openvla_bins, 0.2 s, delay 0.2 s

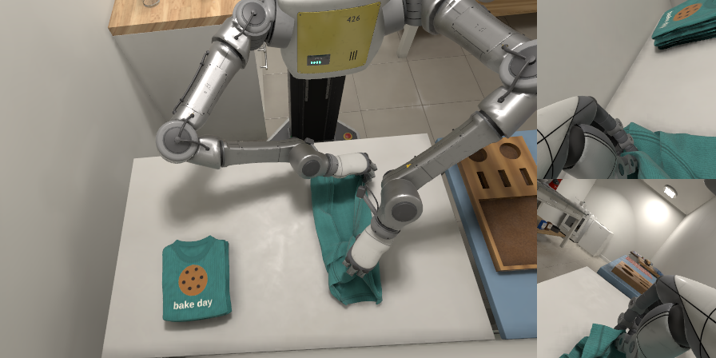R 291 -18 986, 47 36 81, 88 -29 -38, 0, tips 19 50 132, 27 61 135, 7 61 135, -11 55 132. L 229 212 842, 9 44 90, 59 -75 30, 0, tips 19 -50 131, 25 -63 136, 7 -60 135, -11 -55 131. Base. Camera 938, -8 -44 -89

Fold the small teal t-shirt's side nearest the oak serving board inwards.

126 130 130 128 132 126 0 128 128 128 128 128 128 128 128 128 128 128 128 124 133 136 128 128 128 0 128 128 128 128 128 128 128 128 128 128 128 128 128 128 128
